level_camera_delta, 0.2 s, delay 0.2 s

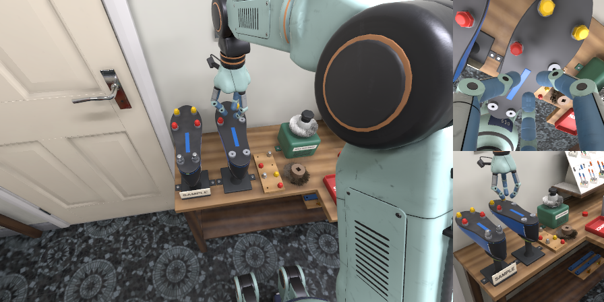R 15 401 466, 0 100 1, 98 0 17, 23, tips 0 -20 146, 17 10 147, -17 10 147. Base. Head -9 52. Camera 647, 0 79 62, 100 0 0

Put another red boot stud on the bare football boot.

R531502486499402499501t500500500i500500500m500500500 B500500500
